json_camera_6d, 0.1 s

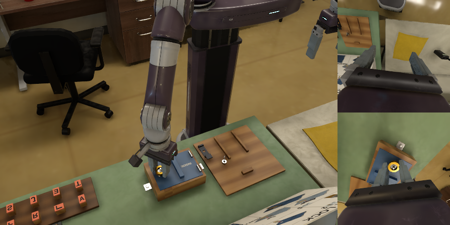R -26 169 898, 3 72 70, -88 -32 36, 31. L 464 -184 885, 2 72 70, 95 -23 20, 94. Base. Camera 818, -2 -72 -70
{"right": {"position": [-0.026, 0.169, 0.898], "rotation": [-0.482, 0.620, -0.619, -0.876, -0.320, 0.361], "gripper": 0.031}, "left": {"position": [0.464, -0.184, 0.885], "rotation": [-0.302, -0.661, 0.687, 0.953, -0.226, 0.202], "gripper": 0.094}, "base": [0.000, 0.000, 0.000]}

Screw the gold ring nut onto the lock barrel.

{"right": {"position": [-0.026, 0.172, 0.901], "rotation": [-0.482, 0.619, -0.620, -0.876, -0.319, 0.362], "gripper": 0.000}, "left": {"position": [0.464, -0.184, 0.885], "rotation": [-0.302, -0.661, 0.687, 0.953, -0.226, 0.202], "gripper": 0.094}, "base": [0.000, 0.000, 0.000]}
